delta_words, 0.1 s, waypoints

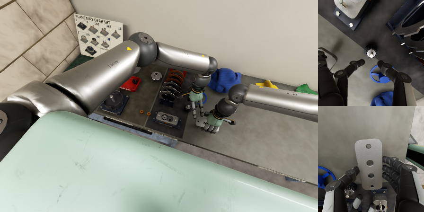R 290 702 247, 0 100 1, -31 1 -95, 53, tips 0 -37 145, 23 34 147, 0 34 147, -23 34 147. L 198 684 383, 0 100 1, -30 -1 95, 30, tips 0 25 145, 23 -103 129, 0 -23 147, -23 -103 129. Base. Head 19 62. Camera 1637, 0 88 47, 100 0 0

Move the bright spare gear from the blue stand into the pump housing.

R up 2 tipaway 0 close 15t500516496i500491498m500491498r500491498 L down 10 close 3t500500500i500500500m500503499r500500500 B500500500 E499499
